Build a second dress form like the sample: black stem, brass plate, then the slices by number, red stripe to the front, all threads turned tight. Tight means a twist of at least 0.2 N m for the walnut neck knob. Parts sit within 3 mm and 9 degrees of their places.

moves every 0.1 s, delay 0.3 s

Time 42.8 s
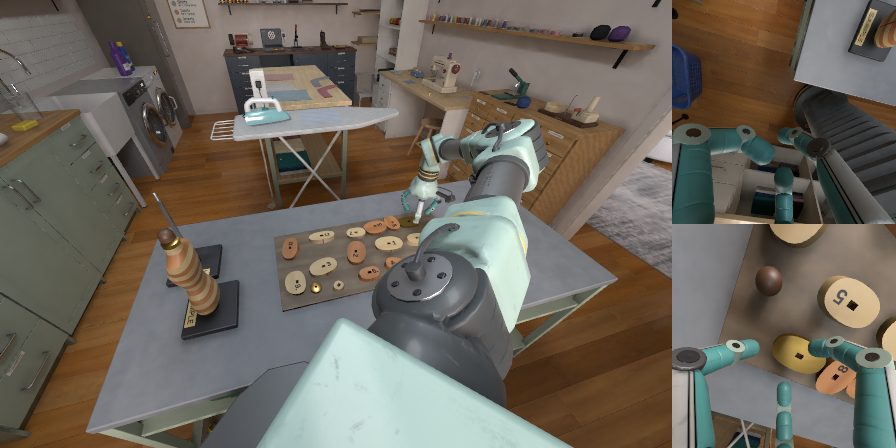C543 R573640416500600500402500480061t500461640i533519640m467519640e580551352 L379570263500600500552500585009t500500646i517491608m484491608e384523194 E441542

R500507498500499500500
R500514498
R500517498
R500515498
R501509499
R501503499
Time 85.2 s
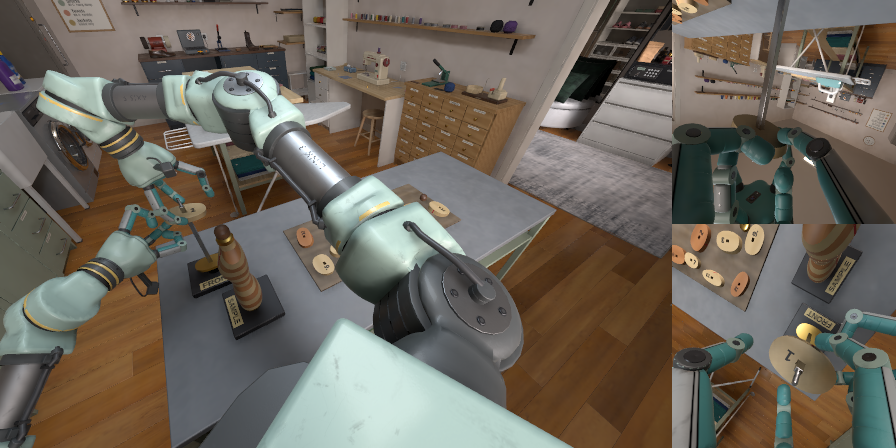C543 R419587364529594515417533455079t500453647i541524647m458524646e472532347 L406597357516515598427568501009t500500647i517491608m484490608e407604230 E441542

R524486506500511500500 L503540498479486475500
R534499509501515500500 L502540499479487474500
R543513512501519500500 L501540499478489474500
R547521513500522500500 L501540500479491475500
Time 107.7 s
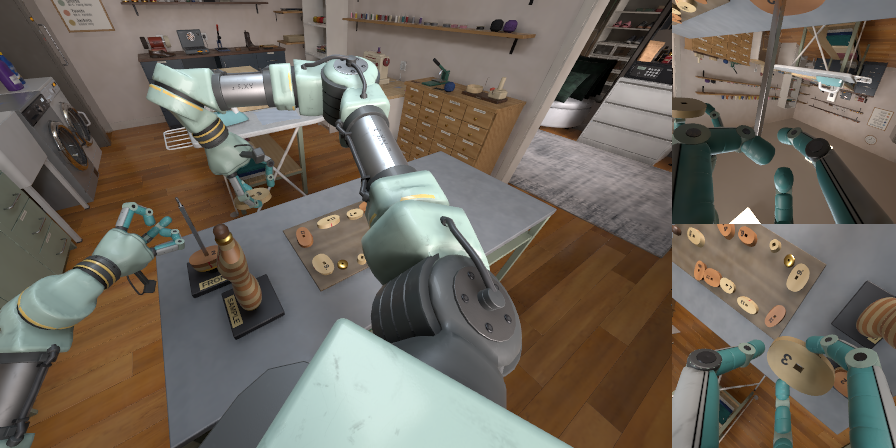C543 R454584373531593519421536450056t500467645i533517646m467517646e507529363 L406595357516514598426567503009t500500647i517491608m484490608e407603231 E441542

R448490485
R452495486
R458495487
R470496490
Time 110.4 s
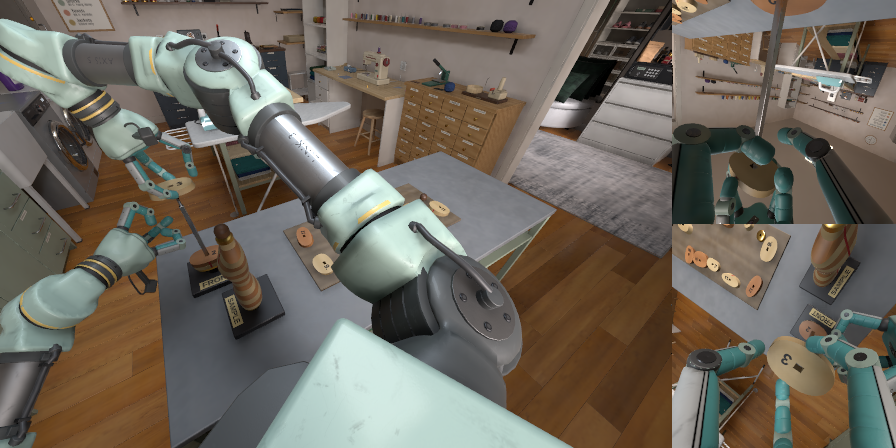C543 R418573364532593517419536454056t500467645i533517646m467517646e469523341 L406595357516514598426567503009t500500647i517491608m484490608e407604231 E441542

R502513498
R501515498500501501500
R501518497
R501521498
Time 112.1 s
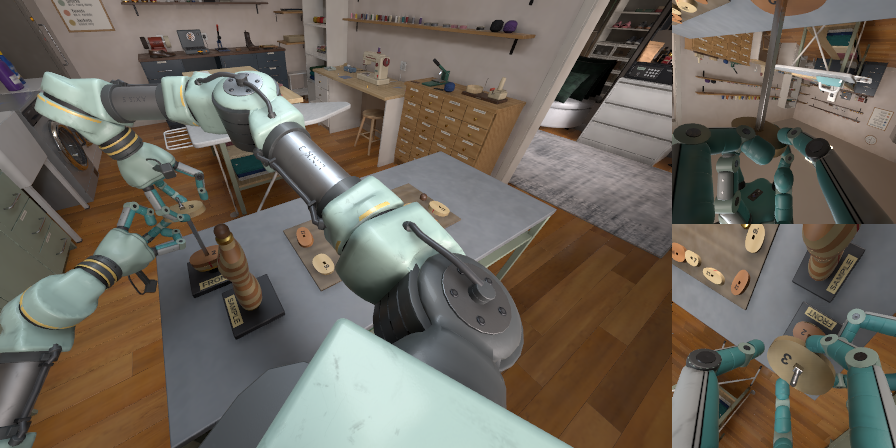C543 R418588364529594516417533455057t500466645i534517646m467517646e472532348 L406595357516514598426567503009t500500647i517491608m484490608e407604231 E441542

Ri502502500
hold
hold
hold
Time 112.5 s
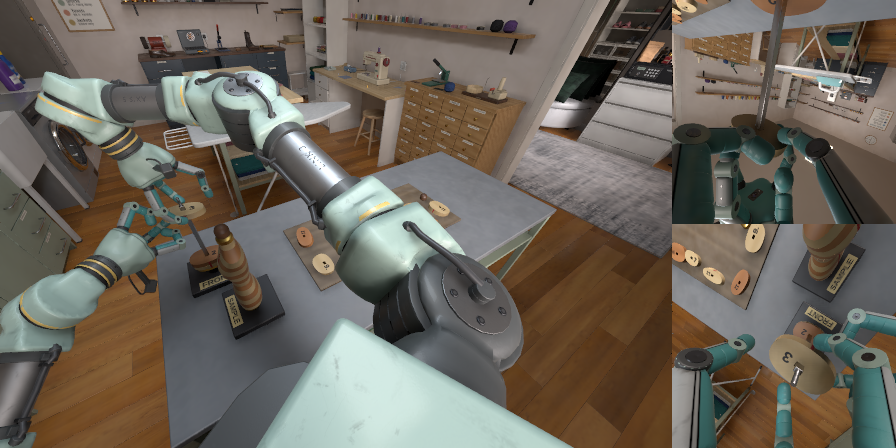C543 R418588364529594516417533455076t500454647i540523646m460523646e472532348 L406595357516514598426567503009t500500647i517491608m484490608e407603231 E441542

hold
R501495498 L501502498499499499500
R501489498 L502507498498498497500
R502479498 L503517497493494490500
R503472499500499500500 L503525497487490484500
R508470500500496500500 L503532497481487477500e511505507
R515474502500492500500t500504500i496498500m504498500 L503534498478485474500e511500512
R526486506500487500500t500503500 L502536499476486471500
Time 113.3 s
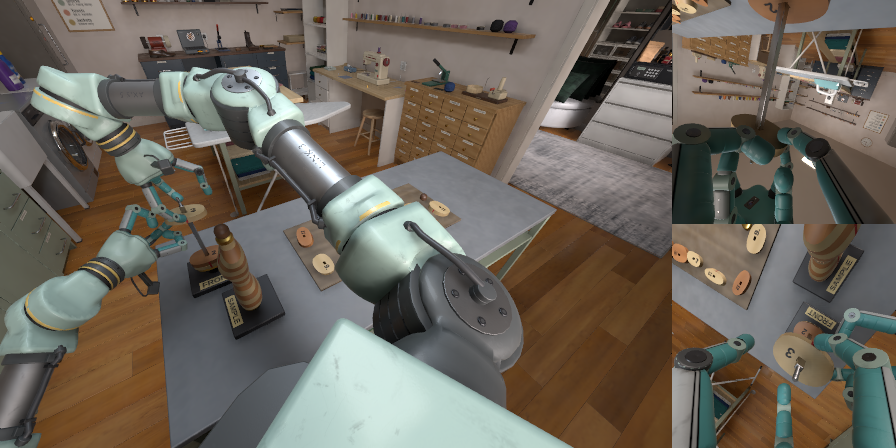C543 R418585364529594516417533455077t500454647i540523646m460523646e472531347 L406598357514516598429570499009t500500647i517491608m484490608e408605231 E441542

R536499510500481500500t500506499i493496499m507496499 L503537499475487471500
R545511513500476500500t500501500i499499500m501499500 L501536499476489472500
R550517515500473500500t500505499i495497499m505497499 L501534499478491475500
R553520515500472500500t500499501i501500501m499500501e559517531 L498527498483494481500
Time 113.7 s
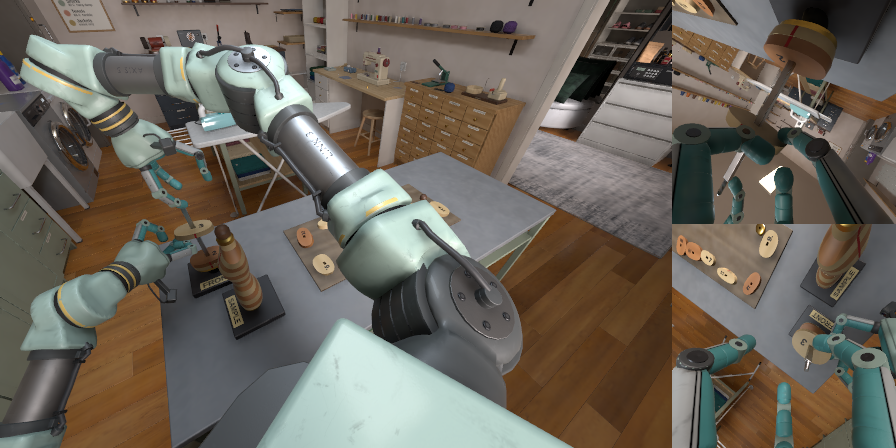C543 R423577365528594518421533449072t500457647i538522646m462522646e477525349 L407611357507537593454584470009t500500647i517491608m484490608e412607234 E441542

R553521514500472499500 L497519496488497488500
R552521513501472499500m498501501 L494511494
R552521513501472499500i501501500 L492506493
R552521514500472500500 L491505493
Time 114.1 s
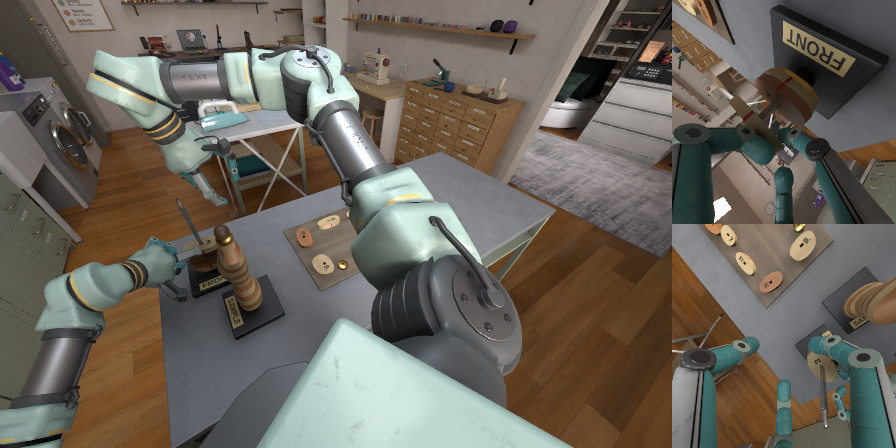C543 R438583371521594526440533427063t500460646i534520646m466520646e497527360 L407624356512558581485581444009t500500647i517491608m484490608e414603240 E441542

R552522514500472500500 L491504493
R552522514500472500500 L493503494
R552522514500471500500 L494501494
R552521513500471500500 L496499496
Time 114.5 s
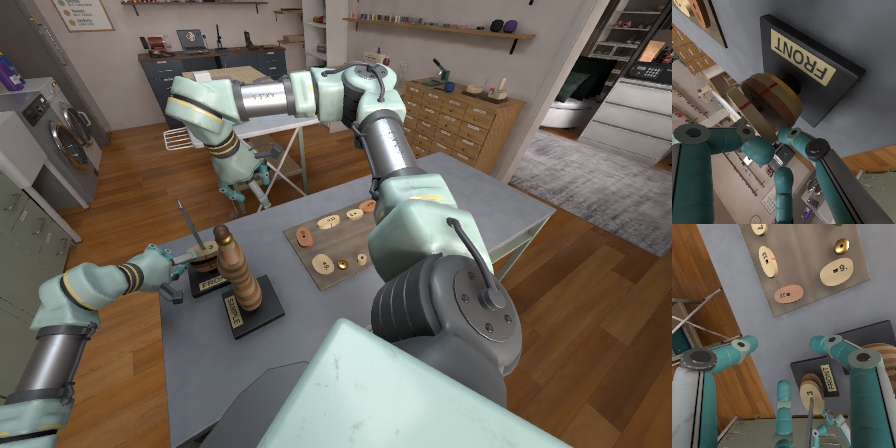C543 R456590376511594532468534411067t500458647i536521647m464520647e520533366 L404628355514561578490579440010t500499647i517491608m484490608e413601240 E441542

R552521513501471500500
R552521512501472500500
R552521513501472499500
R553522512500472499500
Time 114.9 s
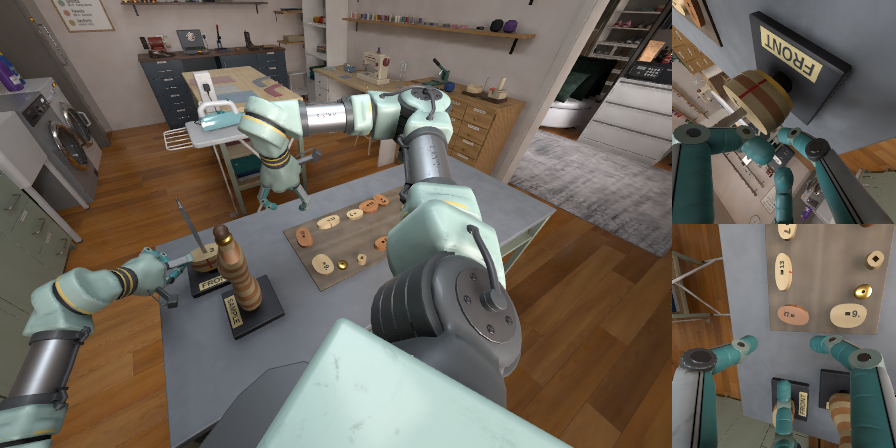C543 R474599382499594534501534406067t500458647i536521647m464520647e545543366 L402629353514561578490579439009t500500647i517491608m484490608e412602239 E441542

R552522512500471500500
R553522512501471500500
R553521512501471500500
R553521512501472500500e540526464
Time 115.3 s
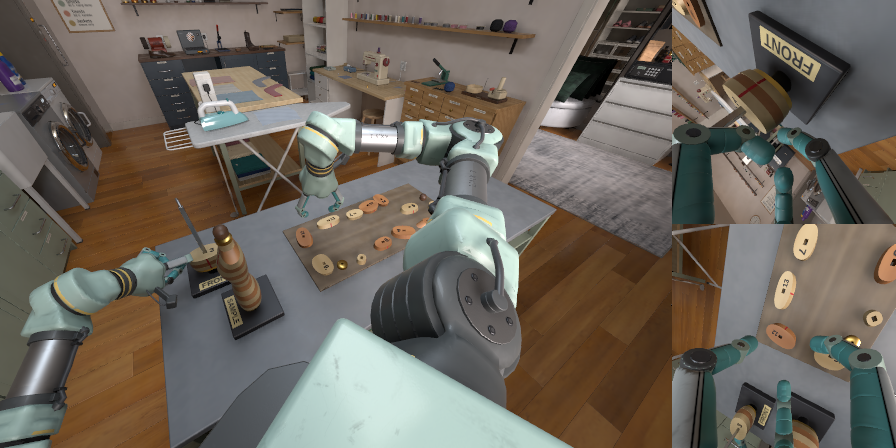C543 R491606387488594532532534412067t500458647i536521647m464520647e568555359 L401629353514561578490579439009t500500647i517491608m484490608e412602239 E441542

R552521511500472500500e534521466
R552521511501471500500e528517469 L500499498
R553521511501471500500e523511473
R554521511501471500500e518506478
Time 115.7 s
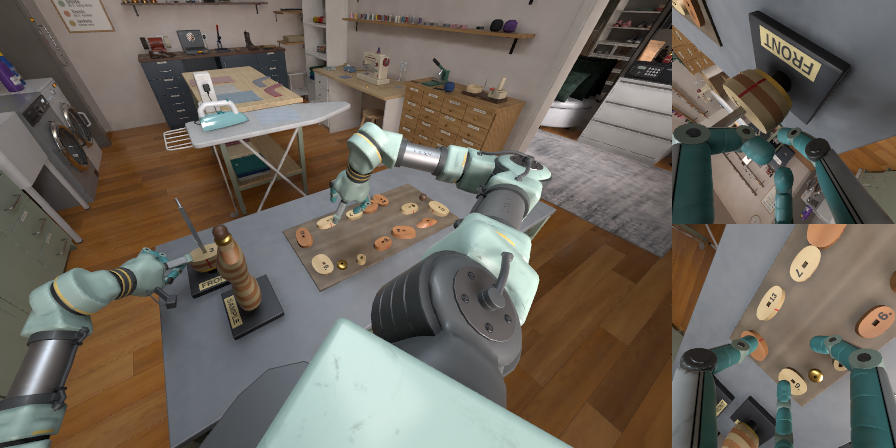C543 R511616392476594525563535431067t500458647i536521647m464520647e589568343 L401629353514561578489579439009t500500647i517491608m484490608e411602239 E441542

R554521511500471500500e513504483
R554521511500471500500e508499490
R553521511501471501500
R549520510501474500500
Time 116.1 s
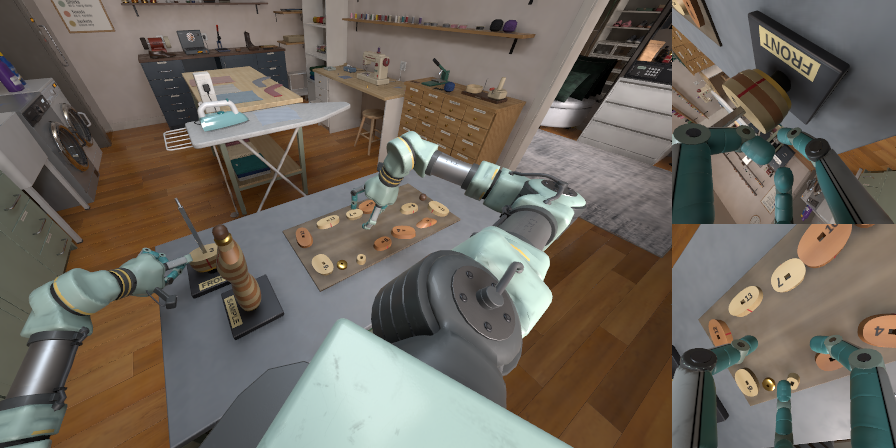C543 R527623395469594517581535453067t500458647i536521647m464520647e596571335 L401629353514561578489579439009t500500647i517491608m484490608e411602239 E441542

R543517508501477500500
R532512506501483500500
R522507503501488500500
R511502501500493500500
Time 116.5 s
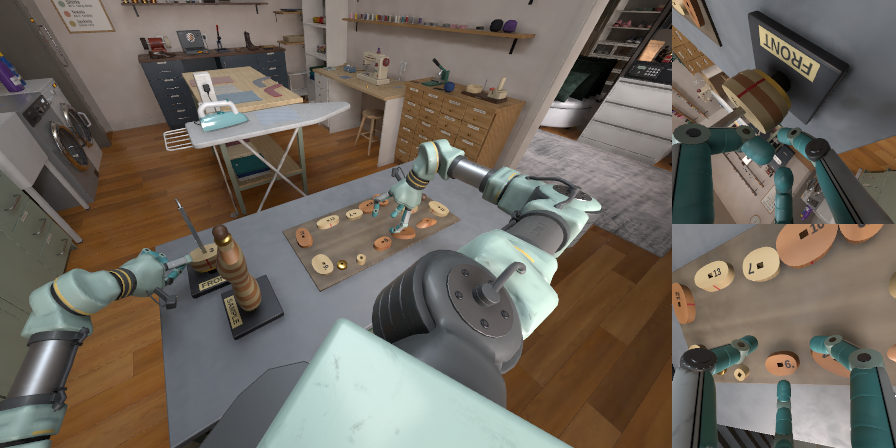C543 R545631399464593506592536483067t500458647i536521647m464520647e598570332 L401629353514561578490579439009t500500647i517491608m484490608e411602239 E441542

R505500499
hold
hold
hold
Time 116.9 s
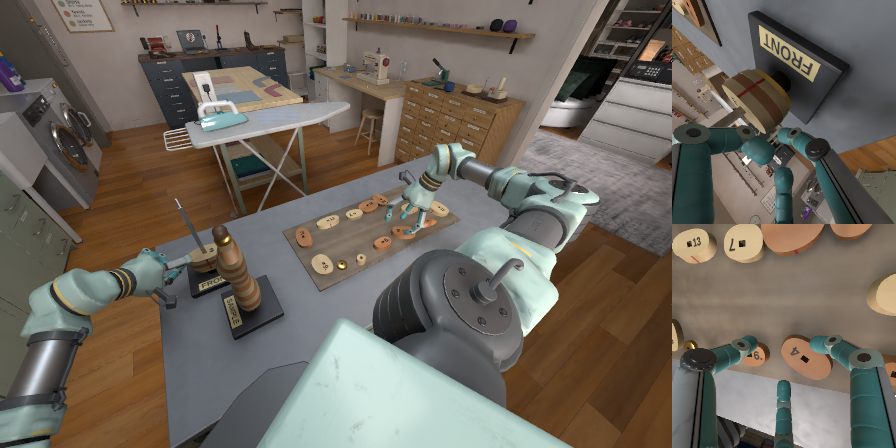C543 R555635401464593500593536499067t500458647i536521647m464520647e597568334 L401629353514561578490579439009t500500647i517491608m484490608e411602239 E441542

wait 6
R499498499
L500498499
hold
hold
hold
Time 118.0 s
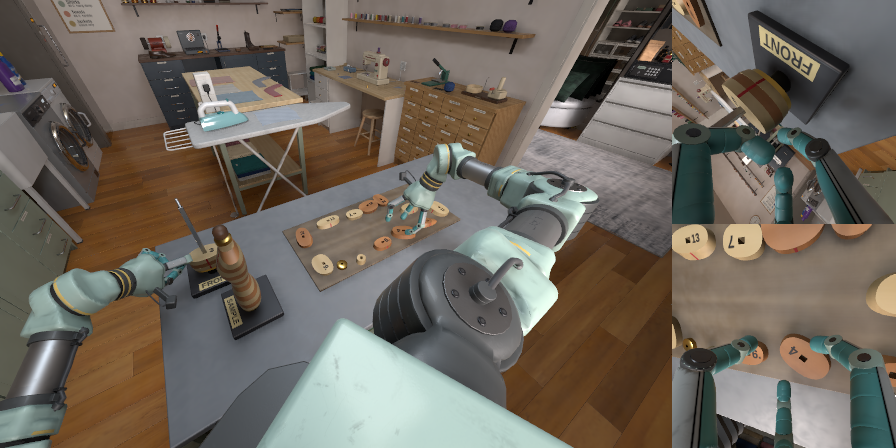C543 R555635401464593500593536499067t500458647i536521647m464520647e597568334 L401629353513561578490579439009t500500647i517491608m484490608e411602239 E441542

R500502498 L501494498
R500507497501501500500 L501488498
R500515497e497510502 L502478498503501504500
R501519497501501499500e497511501 L503471499507502508500
R501516498 L505466500513504515500
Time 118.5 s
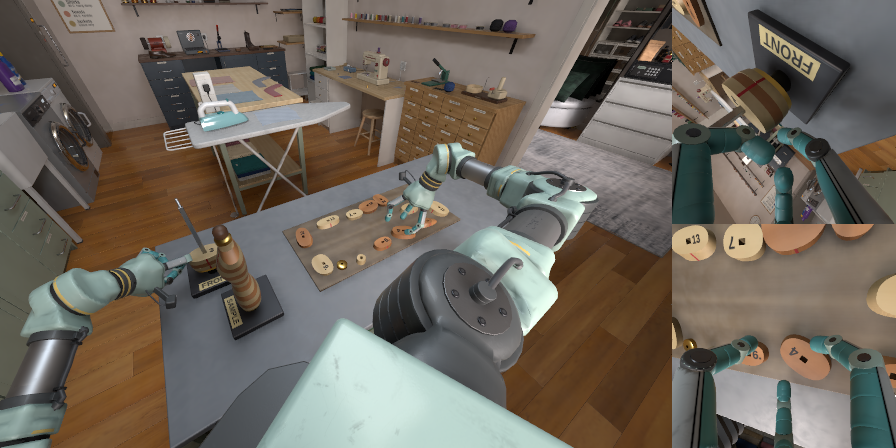C543 R555635401464593500593536499067t500458647i536521647m464520647e597568334 L401629353514561578490579439009t500500647i517491608m484490608e411601239 E441542

R501511498t500505500i496498500m504498500 L507465501517506519500
R500505499t500508500i494496500m506497500 L508465501520508523500
R500502498t500505499i495497499m505497499 L508466501521509524500
Rt500504500i498498500m502499500 L508466501522511524500
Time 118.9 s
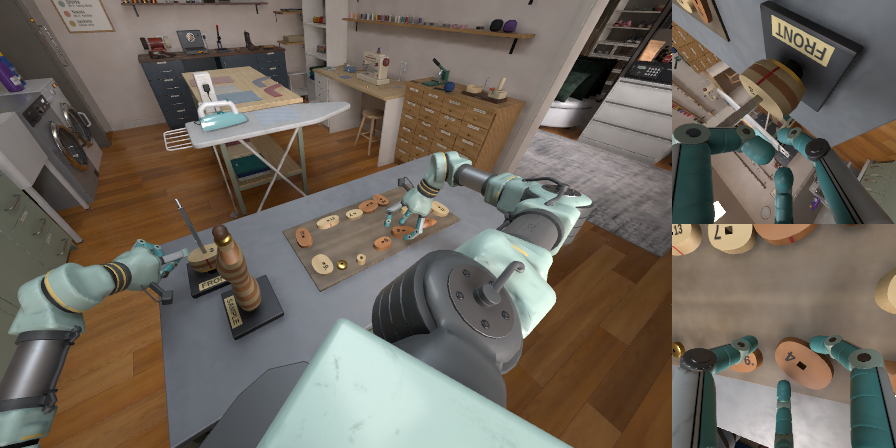C543 R555641401465594501593535499067t500458647i536521647m464520647e597571334 L401621353510557582482582445009t500500647i517491608m484490608e409601237 E441542

Rt500502500i499499500m501499500 L507467501521512524500e497503491
Rt500505499i494497499m506497499 L506467502521513523500e493497493
Rt500505498i493497498m507496498 L506469502519513522500
Rt500505498i492496498m508496498 L504475501515511517500
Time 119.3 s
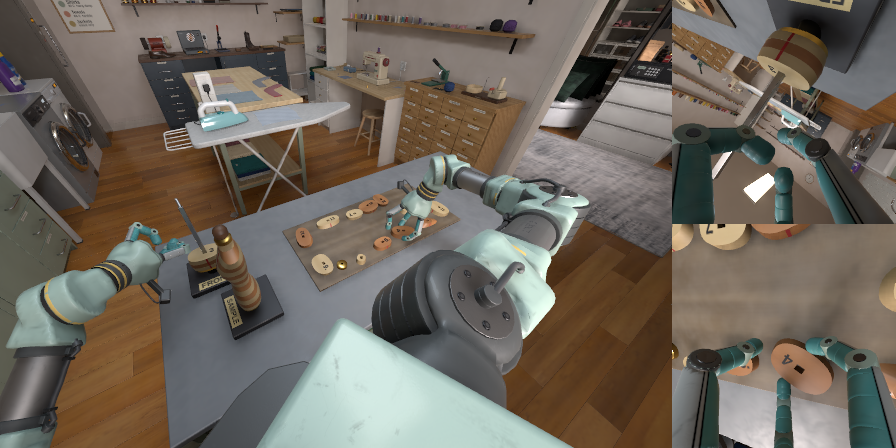C543 R555643401465594501594535499056t500465647i532518646m469518646e596572334 L404609355506538592454583469009t500500647i517491608m484490608e409606233 E441542

L503482500511508512500
Rt500502500 L502489499506504506500
L501494499503502503500
hold
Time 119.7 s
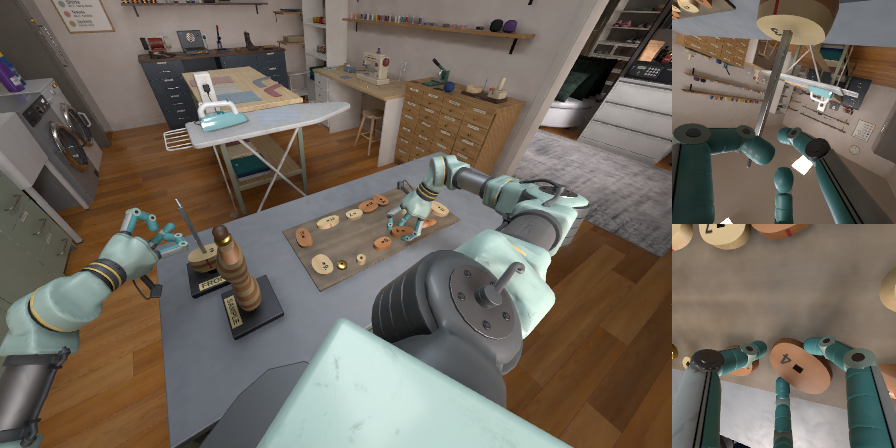C543 R555643401465594501594535499050t500470645i531516646m469515646e596572334 L406598356513519597430572496009t500500647i517491608m484490608e406605231 E441542

hold
hold
hold
R500497499
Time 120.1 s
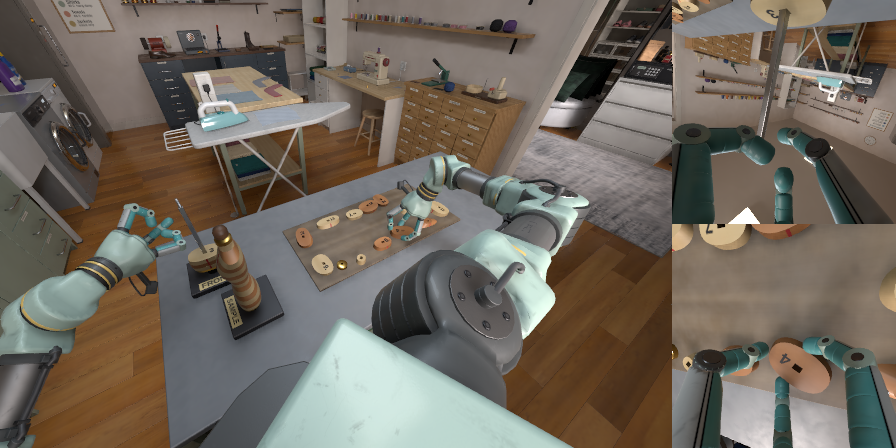C543 R555643401465594501594535499048t500472645i531515646m470515646e596572334 L406595356516514598426568503009t500500647i517491608m484490608e406604231 E441542

R500494499
R499487499500501500500
R497481498500503500500
R489474495500507500500
R480470493500513501500e504498496
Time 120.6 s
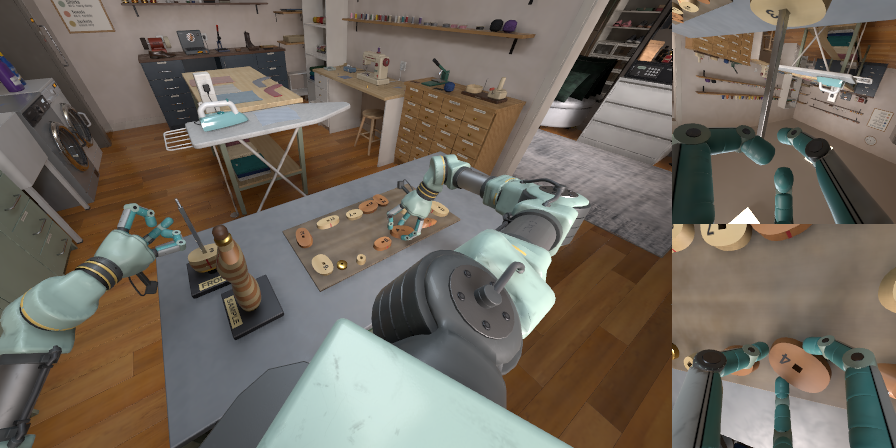C543 R555642401465594501593535499048t500472645i531515646m470515646e596572334 L406595356516514598426568503009t500500647i517491608m484490608e406604231 E441542

R467468491500520501500e504502494
R458469490500527500500e502504496
R452471488500531500500e498503502
R449471487500533500500e494500508
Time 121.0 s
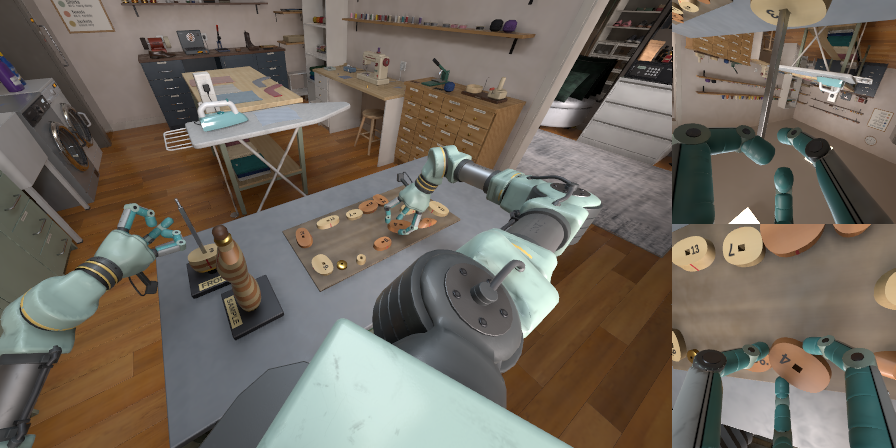C543 R549633400465593506592536486048t500472645i531515646m470515646e599570332 L406595356516514598426568503009t500500647i517491608m484490608e406604231 E441542

R448471487500533501500e488500515
R448471487500533501500
R449472487500534501500
R449472486500534501500
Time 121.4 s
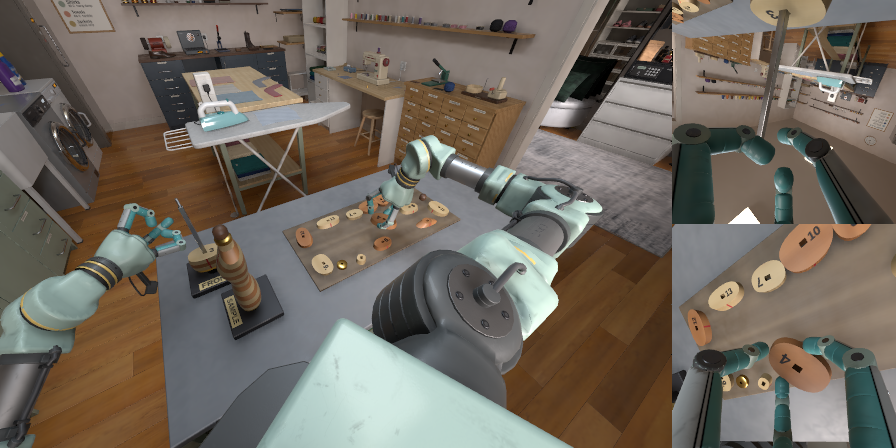C543 R534624397469594517583535457048t500472645i531515646m470515646e598571332 L406595356516514598426568502009t500500647i517491608m484490608e406604231 E441542

R450471486500534500500
R450471485500534500500
R450471485500534500500
R450472485500534501500
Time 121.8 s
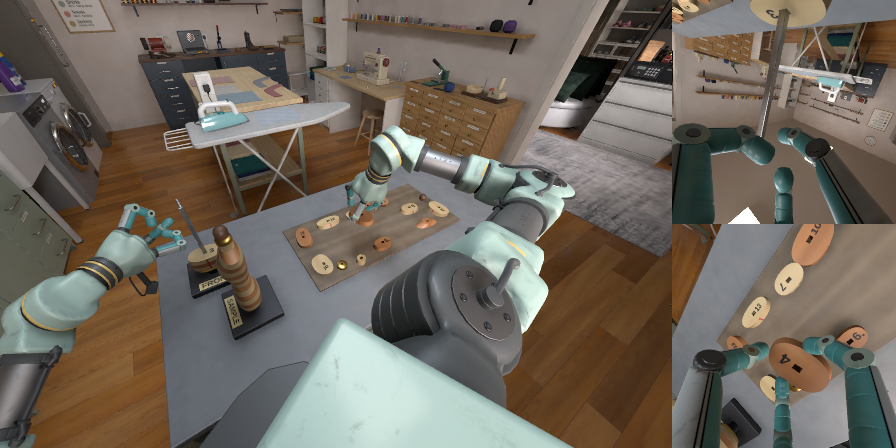C543 R514614392479593529555536425048t500472645i531515646m470515646e589567343 L406596357516514598426568502009t500500647i517491608m484490608e406604231 E441542

R450472485500533501500
R450472484500533501500
R450471484500534500500
R450471484500534500500e425463523
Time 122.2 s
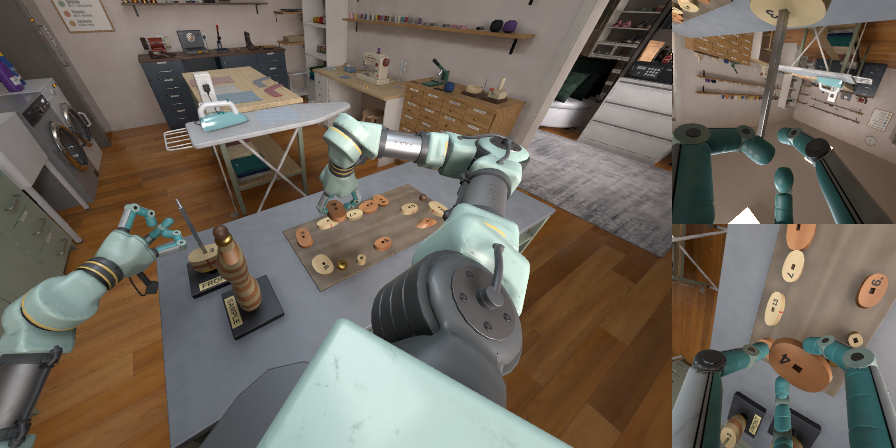C543 R499606389490593535526536410048t500472645i531515646m470515646e576559354 L406596356516514598426568502009t500500647i517491608m484490608e406604231 E441542

R450471483500534500500e424463516
R451471483500533500500e425465509
R451471483500533500500
R451472482500533501500
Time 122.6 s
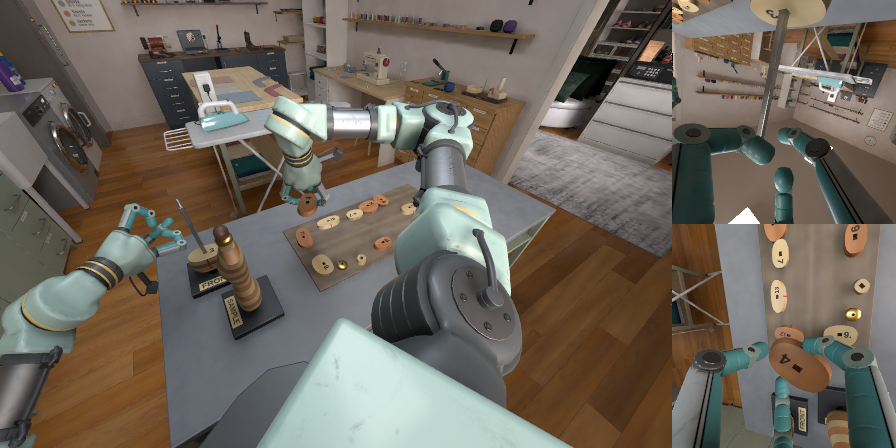C543 R480595383507593536483536408048t500472645i531515646m470515646e546544366 L406596356516514598426568502009t500500647i517491608m484490608e406604230 E441542

R450472482500533501500e428471491
R450472482500533500500e430470485
R450472482500532500500e431471480
R449473482501530500500e433476476
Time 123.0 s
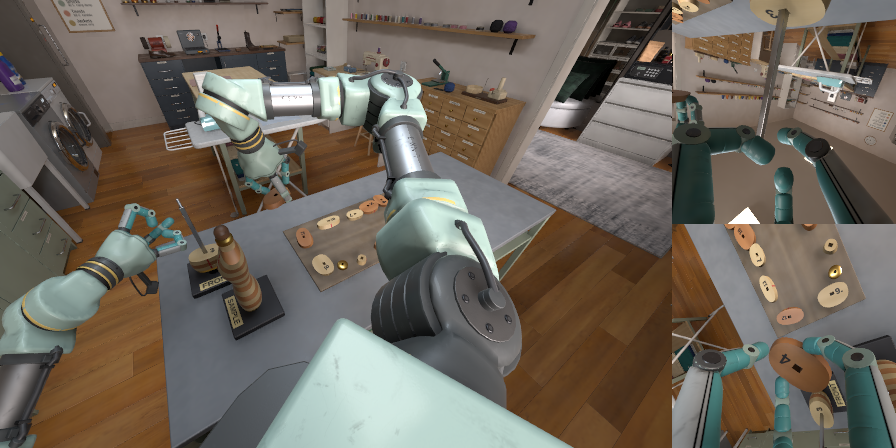C543 R463586377520593530448536422048t500472645i531515646m470515646e522534367 L407596356516514598426568502009t500500647i517491608m484490608e407604231 E441542

R449477482501524501500
R448482482501518501500
R448488483500511501500
R448492483
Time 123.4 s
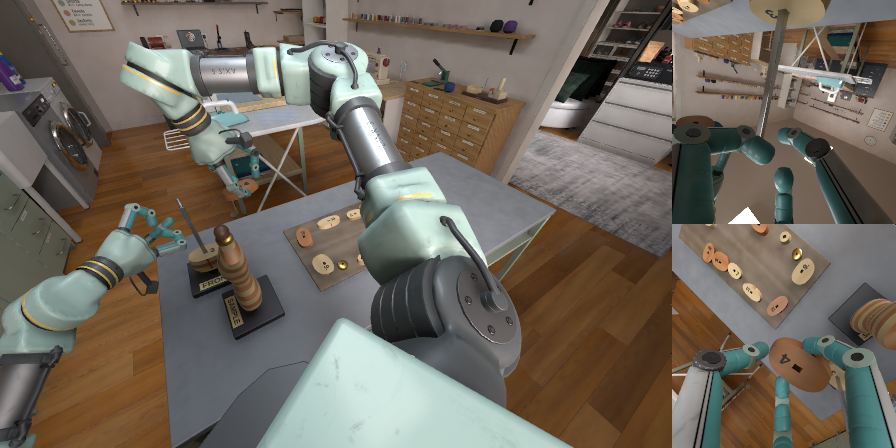C543 R448578372529593522426536443048t500472645i531515646m470515646e504525361 L407596356516514598426568502009t500500647i517491608m484490608e407604231 E441542

R452494485
R458495486
R469496489
R479497492 L502498498
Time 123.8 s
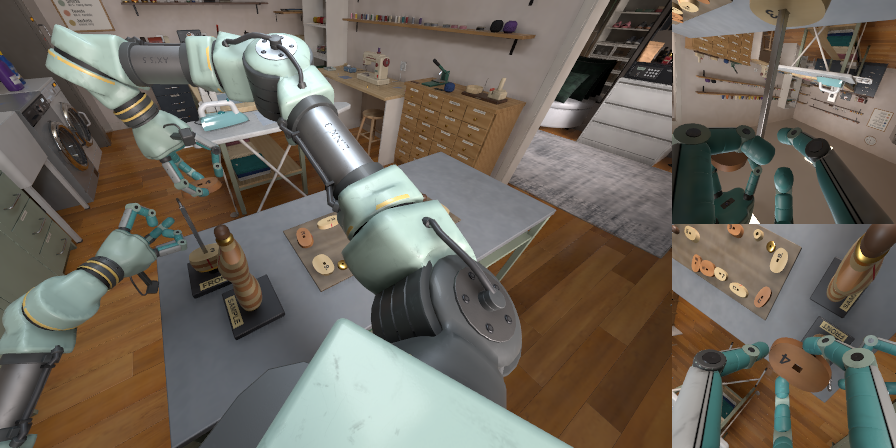C543 R427574366531593517419536454048t500472645i531515646m470515646e479522349 L407596357516514598426568502009t500500647i517491608m484490608e407604231 E441542

R490498495
hold
hold
hold
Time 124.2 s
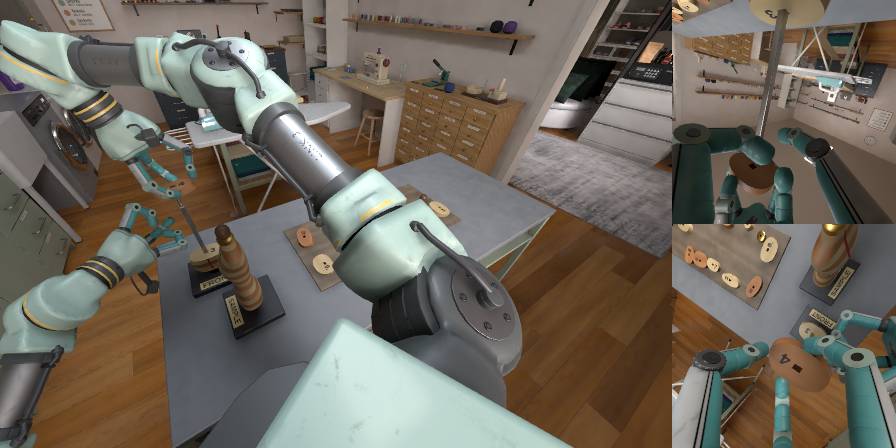C543 R418573364531593518419536454048t500472645i531515646m470515646e471523343 L407596357516514598426568503009t500500647i517491608m484490608e407604231 E441542

hold
hold
hold
hold
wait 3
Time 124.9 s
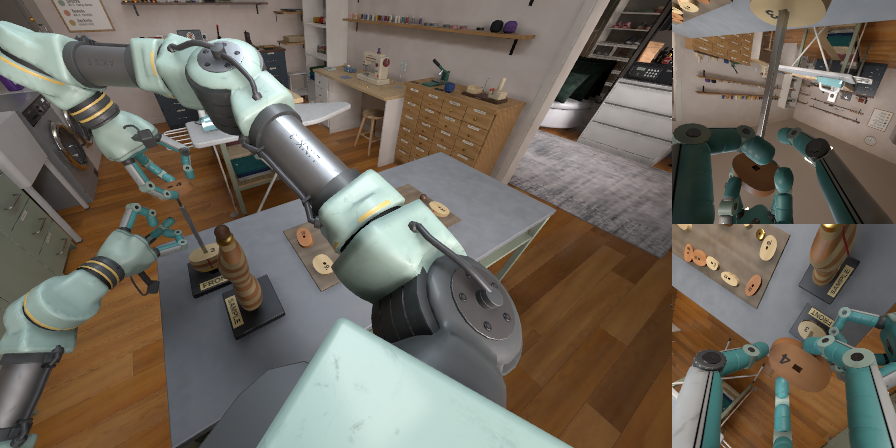C543 R418573364531593518419536454048t500472645i531515646m470515646e470523342 L407596357516514598426568503009t500500647i517491608m484490608e407604231 E441542

R502499498 L502498497
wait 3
R502501498500501501500
R503504498500501503500
R504508498499501504500
R504510499499501504500
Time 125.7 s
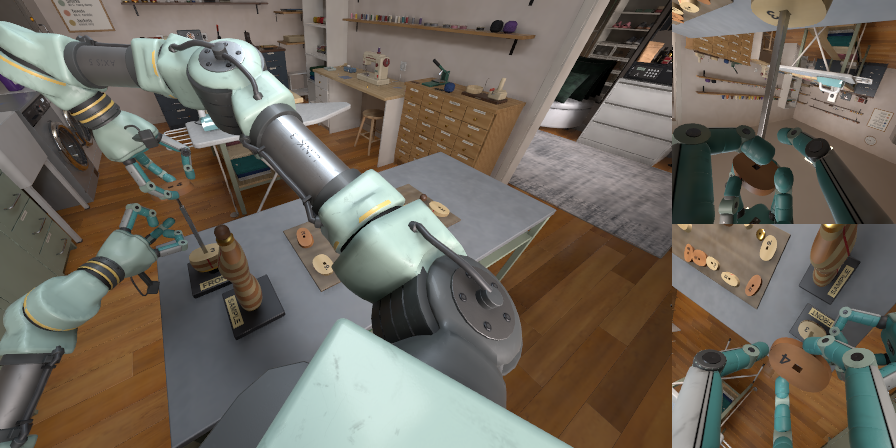C543 R418573364531593518419536454048t500472645i531515646m470515646e470523342 L407596356516514598426568503009t500500647i517491608m484490608e407604231 E441542

R503513499499501503500
R502515498
R501519497 L501498498
R500520498
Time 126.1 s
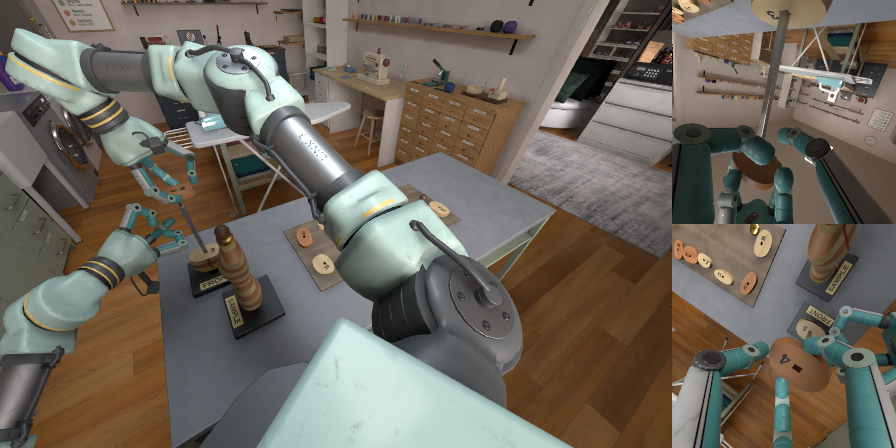C543 R419577364527595517417532455048t500472645i531515646m470515646e473526346 L407596356516514598426568503009t500500647i517491608m484490608e407604231 E441542

R501521498
R501519498
R501514498
R501508498
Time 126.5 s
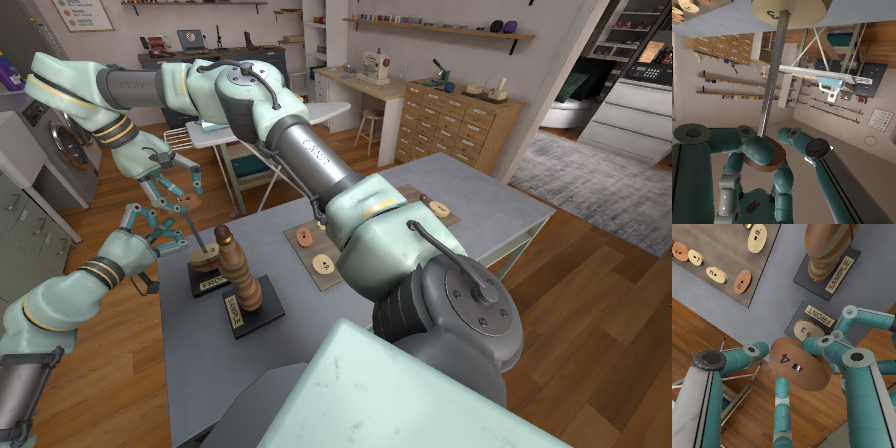C543 R419584364527595516416531455048t500472645i531515646m470515646e474529348 L407596356516514598426568503009t500500647i517491608m484490608e407604231 E441542

R501503499m506499499
hold
hold
hold
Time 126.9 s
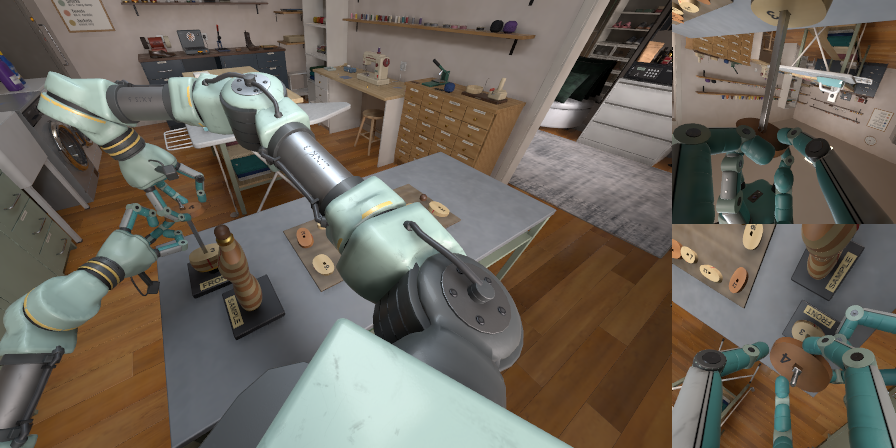C543 R419589364526595516416531455047t500472645i531515646m470514646e474533349 L407596356516514598426568502009t500500647i517491608m484490608e407604231 E441542

Rt500496501i496501500m503501500
Rt500490501i502504500m497504500
Rt500486501i506506500m493507500
Ri506506500m492506500
Ri505505500m494504500
